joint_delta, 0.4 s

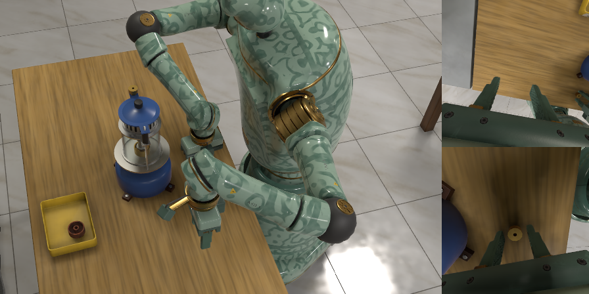R joints 116 -9 -114 113 -112 75 1, 320 68 24, 0 -1 -100, -99 -16 0, 41. L joints 155 82 -113 110 161 -143 86, 427 442 270, 0 -1 -100, 2 -100 1, 55. Torso joints 171. Base. Camera 636 1118 1361, -22 -62 -75, -96 28 5

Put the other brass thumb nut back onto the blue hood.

R495498494498494496503500 B500500500
